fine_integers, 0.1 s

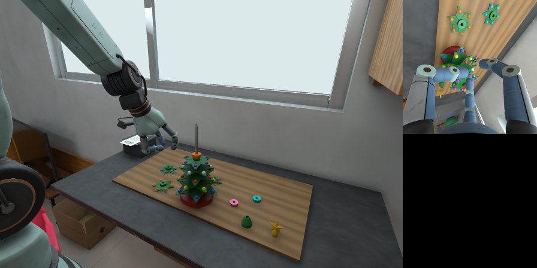R 383 46 192, 46 -3 -89, 89 -3 46, 29, tips 0 -12 132, 24 14 147, -24 14 147. Base. Camera -35 -435 482, 73 58 -36, 62 -78 0
38330,4622,19235,19875,19077,4488,2911,0,-1189,13240,2411,1383,14674,-2442,1365,14693,0,0,0

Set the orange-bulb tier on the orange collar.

38481,5778,17458,20420,18269,4378,2944,0,-1197,13240,2436,1357,14705,-2416,1307,14696,-23,13,-1
